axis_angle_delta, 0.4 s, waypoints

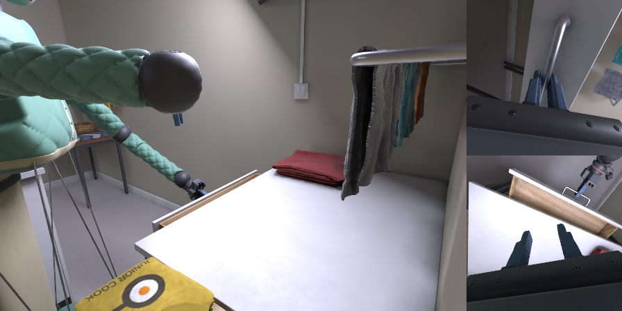R 568 23 1133, 8 -2 -100, 22 98 0, 43. L 674 182 710, 60 -74 -31, 20 -24 95, 12. Base. Camera 586 -991 1285, 17 94 -29, 98 -19 -4

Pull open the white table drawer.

right position: 0.0 0.0 0.0; rotation: -0.02 -1.00 -0.02 0.1
left position: -4.1 5.3 0.1; rotation: 0.90 0.17 -0.41 0.2; gripper: 0.0
base: 0.0 0.0 0.0
